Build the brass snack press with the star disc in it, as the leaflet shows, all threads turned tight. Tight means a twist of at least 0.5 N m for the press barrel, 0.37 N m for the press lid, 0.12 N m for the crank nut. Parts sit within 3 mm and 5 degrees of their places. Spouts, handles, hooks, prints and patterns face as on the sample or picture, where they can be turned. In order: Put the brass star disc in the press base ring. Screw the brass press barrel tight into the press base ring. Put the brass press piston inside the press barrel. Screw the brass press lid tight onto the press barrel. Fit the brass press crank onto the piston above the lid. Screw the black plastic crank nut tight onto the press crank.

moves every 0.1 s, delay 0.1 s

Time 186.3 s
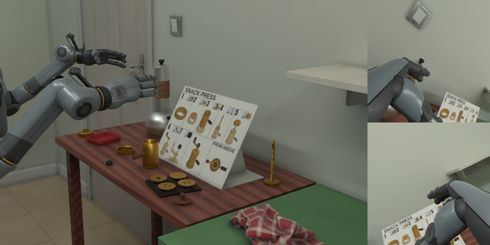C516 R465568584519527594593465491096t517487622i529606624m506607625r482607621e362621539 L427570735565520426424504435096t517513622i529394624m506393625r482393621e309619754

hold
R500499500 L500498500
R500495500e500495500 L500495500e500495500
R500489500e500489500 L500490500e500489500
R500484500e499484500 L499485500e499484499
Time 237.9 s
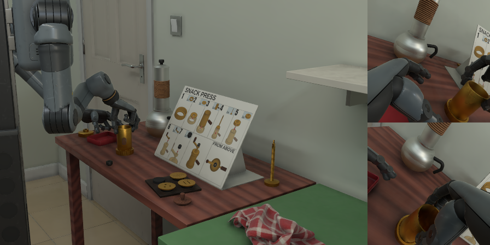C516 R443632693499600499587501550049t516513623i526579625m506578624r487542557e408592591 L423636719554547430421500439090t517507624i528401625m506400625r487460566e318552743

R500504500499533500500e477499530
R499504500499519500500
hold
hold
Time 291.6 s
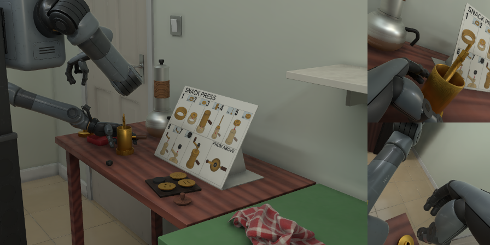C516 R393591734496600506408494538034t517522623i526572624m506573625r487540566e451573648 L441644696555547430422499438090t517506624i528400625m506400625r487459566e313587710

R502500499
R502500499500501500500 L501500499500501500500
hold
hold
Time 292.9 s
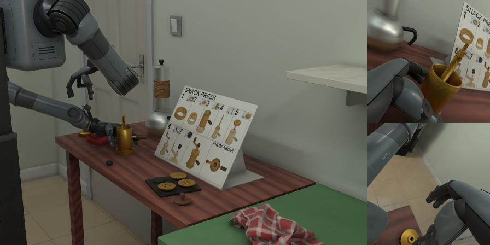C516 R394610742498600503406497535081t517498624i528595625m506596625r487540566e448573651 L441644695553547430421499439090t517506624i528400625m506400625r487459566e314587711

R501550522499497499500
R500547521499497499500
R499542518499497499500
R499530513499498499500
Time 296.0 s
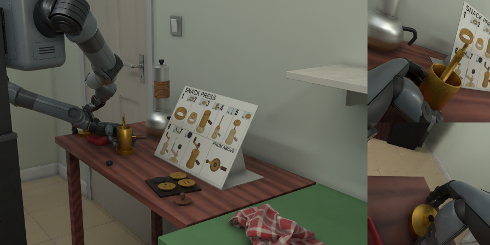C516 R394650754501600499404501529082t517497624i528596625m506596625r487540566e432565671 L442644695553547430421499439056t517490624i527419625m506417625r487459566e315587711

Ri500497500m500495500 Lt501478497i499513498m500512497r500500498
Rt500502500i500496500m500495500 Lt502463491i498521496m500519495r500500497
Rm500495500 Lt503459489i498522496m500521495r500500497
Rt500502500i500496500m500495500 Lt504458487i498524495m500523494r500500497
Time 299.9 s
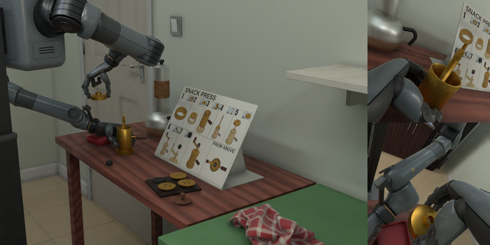C516 R415602728500600500400500496061t517504624i527581625m506581624r487542557e471549651 L442644694554546430421500439050t517487624i526422625m506420624r486458556e315587711

R533481462499485500500
R534485461499484500500
R534491460499484500500
R533502460499484500500
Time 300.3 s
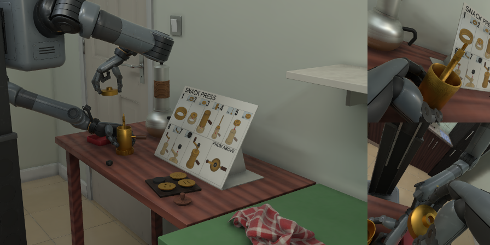C516 R429594711501600501403501474061t517504624i527581625m506581624r487542557e479544638 L442644694554546430421500439050t517487624i526422625m506420624r486458556e315587711

R531513463499485501500
R524526473499489501500e503500480
R515535484499494500500
R507530493
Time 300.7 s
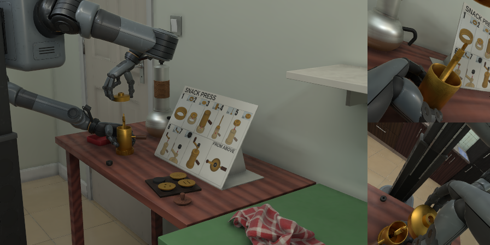C516 R441599696500600500411500455060t517504624i527581625m506581624r487542557e482542626 L442644694554547430421500439050t517487624i526422625m506420624r486458556e315587711

R501520498500499500500
R500509500
hold
hold
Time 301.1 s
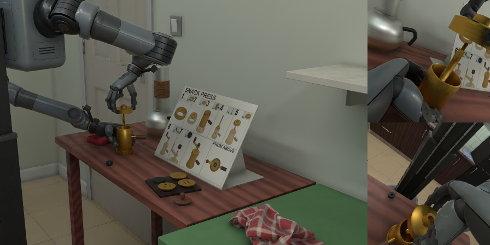C516 R443609694500600500412500453060t517504624i527581625m506581624r487542557e481545625 L442644694554546430421500439050t517487624i526422625m506420624r486458556e315588711

hold
R499504500499500500500
R499510500
R499514501
R499515501
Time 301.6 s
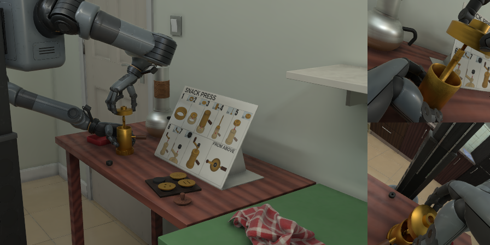C516 R443612694500600499412500453060t517504624i527581625m506581624r487542557e480547626 L442644694554546430421500439050t517487624i526422625m506420624r486458556e315588711

R499516500
R500516500
R499515500
R500515500
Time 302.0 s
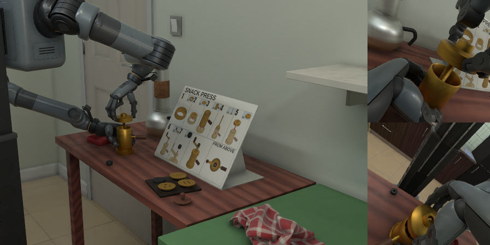C516 R443618694500600499412500453060t517504624i527581625m506581624r487542557e479549627 L442644694554546430421500439050t517487624i526422625m506420624r486458556e315588711

R500514500
R500513500
R499510500
R500507500
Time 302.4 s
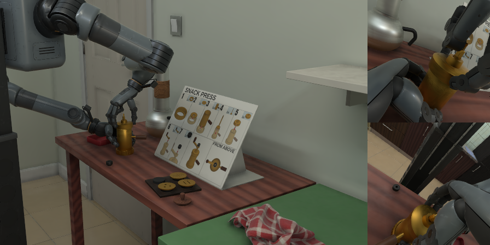C516 R443625694500600499412500453060t517504624i527581625m506581624r486542557e477552627 L442644694554546430421500439050t517487624i526422625m506420624r486458556e315588711

R500504500
hold
hold
R500502500500512500500t501517499i500491499m500491498
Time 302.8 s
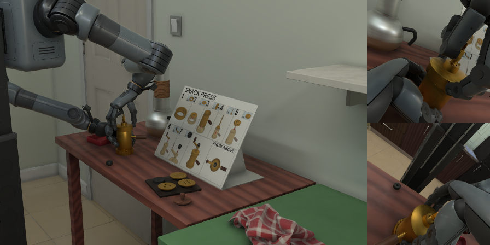C516 R443626694500600499412500453060t517504624i527581625m506581624r486542557e477552627 L442644694554546430421500439050t517487623i526422625m506420624r486458556e315588711

R500502501500525500500t501518499
R500502501500538500500e502498468
R500502501501547500500
R500502501501551500500
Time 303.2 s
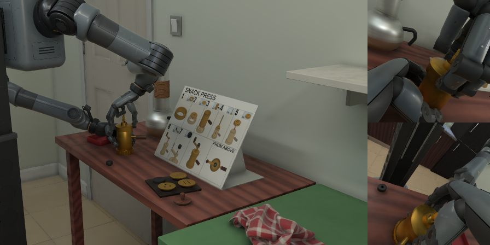C516 R443626694500600499400500492060t517504624i527581625m506581624r486542557e478552620 L442644695554546430421500439050t517487623i526421625m506420624r486458556e315587711

R500502501500552500500
R501502501500553500500
R501502501501553500500
R501502500501551500500
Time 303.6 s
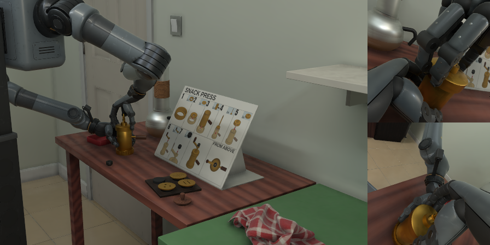C516 R443627695500600499423501563060t517504624i527581625m506581624r486542557e476551601 L442644695554546430421500439050t517487623i526421625m506420624r486458556e315587711

R500502500501550500500
R500502501501551500500e450544466
R500502500501552500500
R501501500500553500500
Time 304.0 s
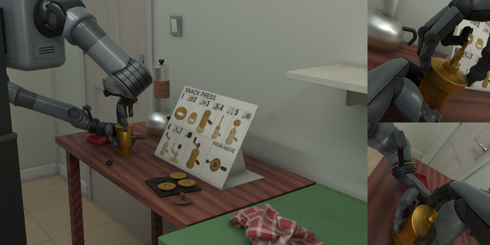C516 R443627695500600500485500599060t516504623i527580624m506580624r486542557e463561586 L442644695554547430421500439050t517487623i526422625m506420624r486458556e315587711

R501502500500553500500 L500500500500500500500
R501502499500554499500
R501501499500553499500e431533521
R501502499500553500500
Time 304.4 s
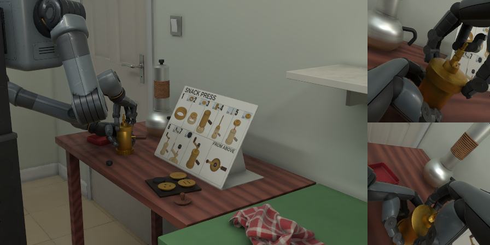C516 R443628695501600500558499582060t516504623i527581625m506581624r487542557e432581583 L442644694554547430421500439050t517487623i526422625m506420624r486458556e315587711

R501502499500553500500e447519538 L500500500
R500502499499553500500t503518500e468514543
R499502499499551500500e490510545
R499502499499544500500
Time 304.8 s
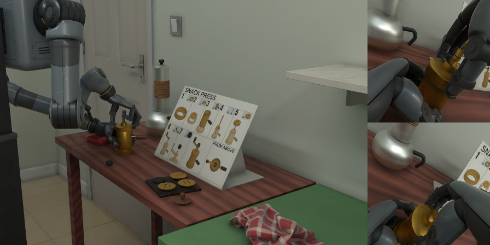C516 R443628694501600500598499519060t516504623i527581625m506581624r487542557e411590598 L441644694554547430421500439050t517487623i526421625m506420624r486458556e315587711

R499501499499534500500e485504533 Lt505457487
R498501500500520500500
hold
hold
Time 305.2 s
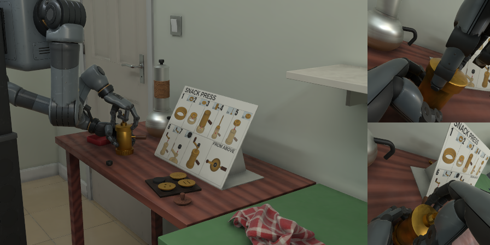C516 R443628694502600499598498478060t517505624i527581625m506581624r486542557e407592611 L441644695554547430421500439050t517487624i526422625m506420624r486458556e315587711

Rt502514500i499492499m500492499
Rt501505500i500497500m500497500
Rt500499500i500501500m500501500
R500501500500498501500t500499500i500501500m500501500
R500501501500489501500t500498500i500501500m500501500
R500501501500477500500t500498500i500502500m500502500
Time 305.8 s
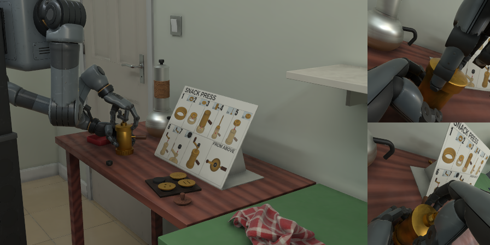C516 R443628694501600499598498481064t517503623i527583625m506583624r486542557e408592610 L441644695554547430421500439050t517487624i526422625m506420624r486458556e314587711

R500500500500463500500t500495500i501506500m500506500r500500501
R499500500500454500500t500495500i501510500m500511500r500499505e538490457
R499500500500450500500t500498500m500508500r500499505
R499500500500449500500t500501500r500499505
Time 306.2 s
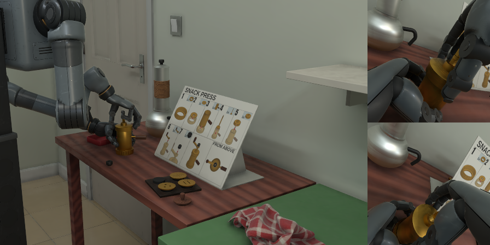C516 R443628694502600499596499528075t517499623i527589625m506590624r487542559e417590598 L441644695554547430421500439050t517487624i526421625m506420624r486458556e314587711

R500499500500449501500r500499505e553472466
R500499500500449501500r500499504
R500499500500449501500
R500499500501449501500r500500501e566453495
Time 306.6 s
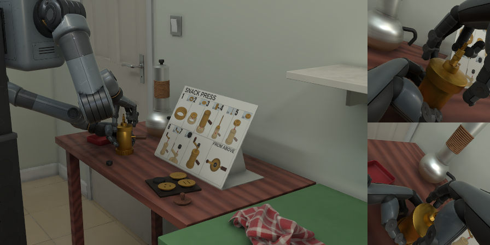C516 R443628694501600499543501590078t517499623i528593625m506594624r487540566e446575583 L441644695554547430421500439050t517487624i526422625m506420624r486458556e314587711

R499499500501449501500r500500501
R500499500500449501500
R501499500500452501500
R503498500500455501500
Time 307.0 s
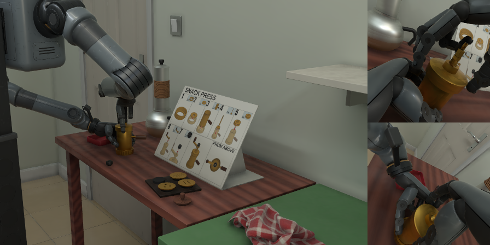C516 R443628694501600500469501595078t517499623i528593625m506594624r487540567e472552590 L441644695554547430421500439050t517487624i526422625m506420624r486458556e314588711

R503499500499456500500e530465538
R502499500499455500500
R499499500500452501500
R499498500500450501500
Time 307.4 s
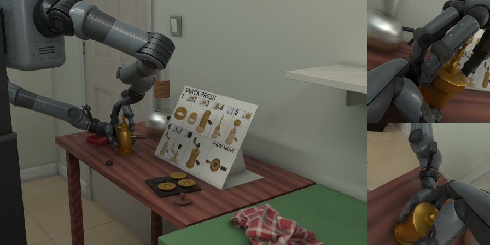C516 R444627694502600500423502564078t517499623i528593625m506594624r487540567e480543602 L441644695554547430421500439050t517487624i526422625m506420624r486458556e314587711

R499498501499449501500
R499498501499448501500
R500498500499448500500
R500499500499448500500
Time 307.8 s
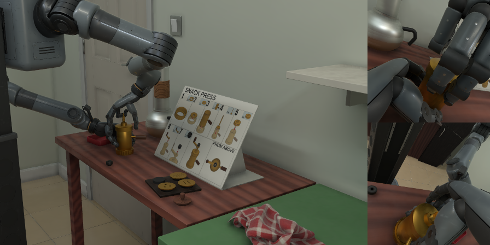C516 R443627694500600501400500495078t517499623i528594625m506594624r487540567e481545619 L441644695554547430421500439050t517487624i526422625m506420624r486458556e314587711

R500499500499448499500
R500499501499448499500
R501499501499449499500e491497537
R501499500499449499500
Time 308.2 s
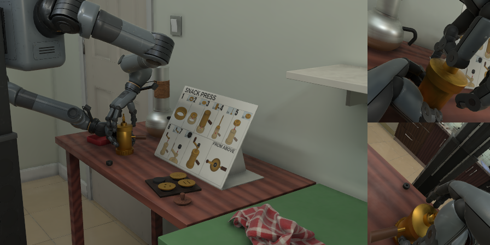C516 R443626694500600500431500428078t517499623i528594625m506594624r487540567e478546636 L441644695554547430421500439050t517487624i526422625m506420624r486458556e314587711

R501499500500449499500
R499499501500448500500e494488526
R500499501500448499500e496479527
R501499500500449499500e497471527
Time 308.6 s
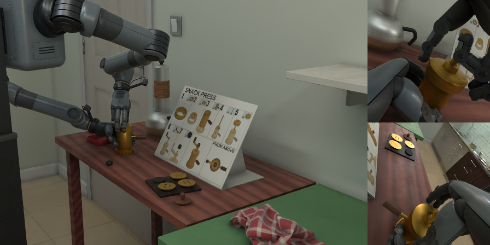C516 R443626694500600500500500400078t517499623i528594625m506594624r487540567e475543648 L441644695554547430421500439050t517487624i526422625m506420624r486458556e315587711

R500500500499455499500e498474520
R500500500499464500500
R500500500500476500500
hold
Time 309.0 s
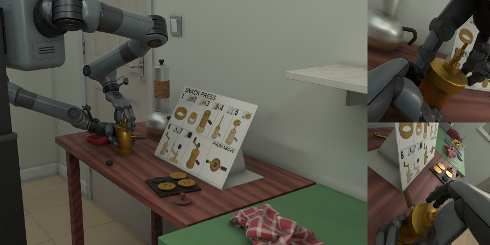C516 R444626695501600500562499421078t517499623i528594625m506594624r487540567e474533657 L441644695554547430421500439050t517487624i526422625m506420624r486458556e315587711

R500500500500498500500
hold
hold
Rt500506500i499494500m500495500
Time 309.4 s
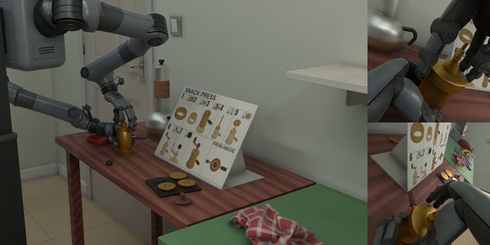C516 R444626695501600500569499427078t517499623i528594625m506594624r487540567e474533657 L441644695554547430421500439050t517487624i526422625m506420624r486458556e314587711

hold
Rt500505500i499495500m500495500
Rt500505500i499495500m500495500 Lt506457487
Rt500501500i499495500m500495500
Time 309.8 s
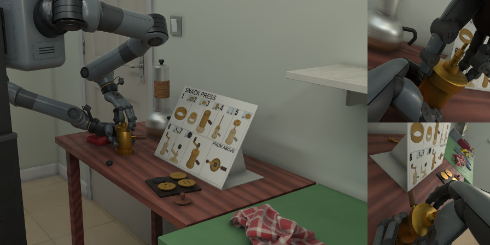C516 R444626695501600500569499427067t517504623i527588625m506589624r487540567e474533657 L441644695554547430421500439050t517487624i526422625m506420624r486458556e315587711

R500499500501502500500i499495500m500495500
R500500500501512500500i500499500m500495500
R500501500500525500500t500506500i500498500m500499500
R499501500500539500500t501514500i500495500m500496500r500500497
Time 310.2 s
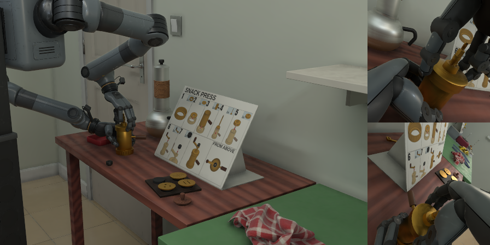C516 R444626695501600501559500419063t517504623i527584625m506584624r487540567e474534656 L441644695554547430421500439050t517487624i526422625m506420624r486458556e315587711

R499500500500549500500t501520499i499491500m500493499e503509490
R500501500500553500500t501520499m500491499r500500497
R500501500500554501500i499489499m500489498r500500497
R499500499500554501500r500500497
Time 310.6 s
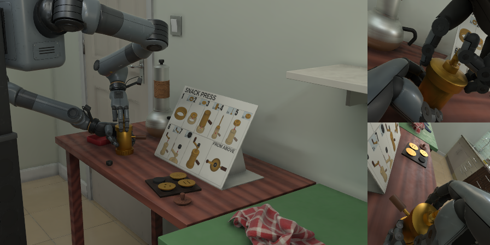C516 R443626695501600500501500400060t516508624i527584625m506585625r487540564e476537652 L441644695554547430421500439050t517487624i526422625m506420624r486458556e314587711

R499500499500553500500t502519498r500500497e511502472
R499501500500553500500t502520498r500500497
R499500501501554500500
R500500500501554500500m500491499r500501498e510498459
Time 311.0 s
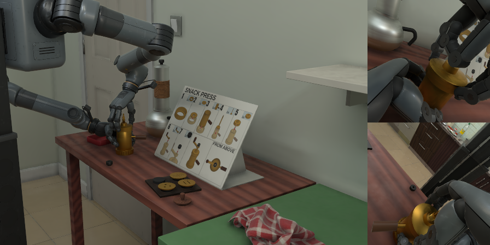C516 R443627695501600500429501429060t516507623i527583625m506584624r487540560e480539640 L441644695554547430421500439050t517487624i526422625m506420624r486458556e314587711

R500501500501554500500
R500500500500554500500e507491457
R500500500500553500500r500501499
R501501500501550500500
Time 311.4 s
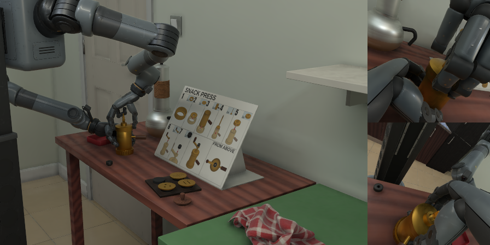C516 R444627695501600500400501502060t516507623i527583625m506584624r487541558e484537622 L441644695554547430421500439050t517487624i526422625m506420624r486458556e315587711

R501501500501547500500
R500501500501543500500e494503465
R500501500501541500500
R500500500501540499500e481528461
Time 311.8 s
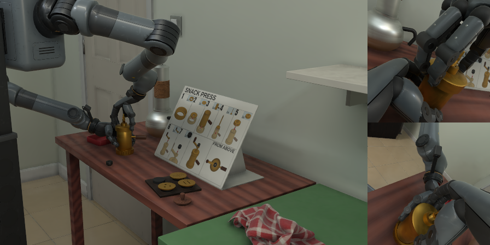C516 R444627695501600499425501566060t516507623i527583624m506584624r487542557e483535606 L442644695554547430421500439050t517487624i526422625m506420624r486458556e315587711

R499501501500542499500
R499501501500545499500
R499500500501549499500
R500500500501553499500
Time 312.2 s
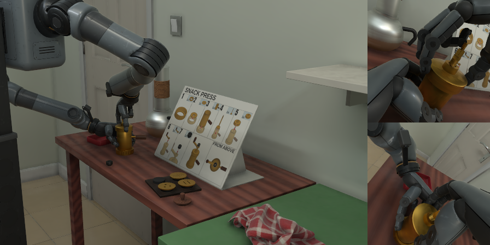C516 R444628694500600498486502599060t516507623i527583624m506584625r487542557e468556587 L442644694554547430421500439050t517487624i526422625m506420624r486458556e315587711

R501500501500555499500
R501500500500555499500t504520499r500501499e444553506
R501500500500555498500
R501500500499555499500
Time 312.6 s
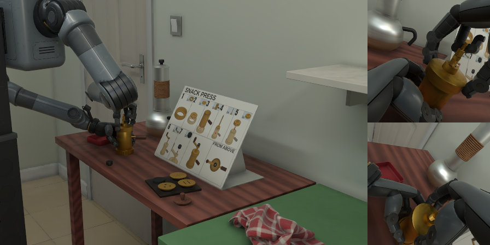C516 R443628694500600499553501585060t516507623i527583624m506584625r486542557e450573585 L441644694554547430420500439050t517487624i526422625m506420624r486458556e315587711

R500500500499555499500e447535538
R500500500499555499500
R499500500499548499500
R499500500499538499500e468512536
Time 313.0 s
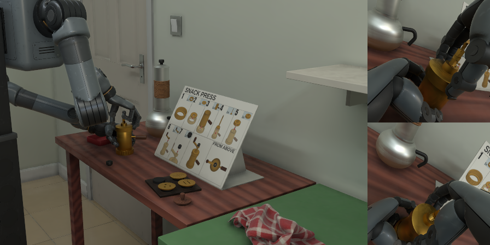C516 R443628694500600500598500521060t517507623i527583624m506583625r486543556e428588599 L442644694554547430421500439050t517487624i526422625m506420624r486458556e315587711

R499500500499524499500
R499500500499511500500
hold
hold
